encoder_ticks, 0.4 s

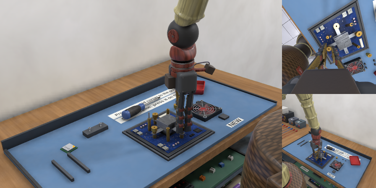R joints -17 5 44 111 0 20 -61, 416 118 70, 0 0 -100, 97 -22 0, 16. Torso joints 253. Camera -304 622 596, 80 -41 -43, -48 -88 -4
1857,2110,2544,3308,2054,2274,1357,16,253

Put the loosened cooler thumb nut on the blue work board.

1854,2109,2544,3308,2046,2274,770,8,253
